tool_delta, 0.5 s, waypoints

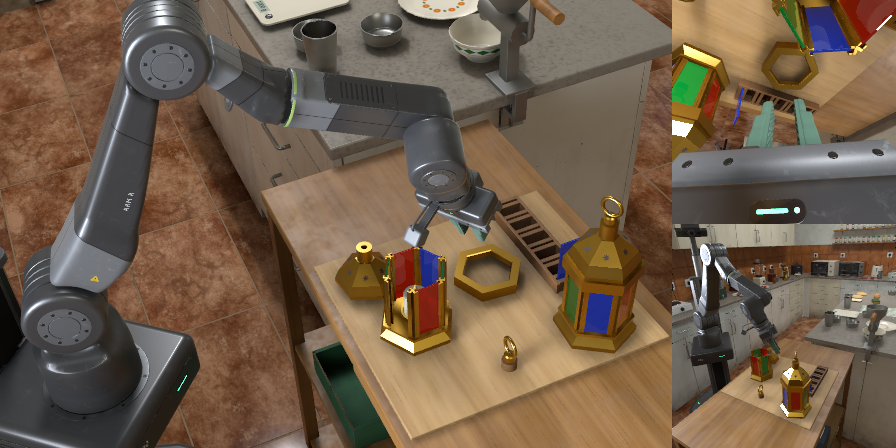R 130 979 1056, 27 90 34, -81 2 59, 22. Base. Camera 1976, -5 67 74, 100 8 0

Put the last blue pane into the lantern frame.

R419404589531498556500 B500500500
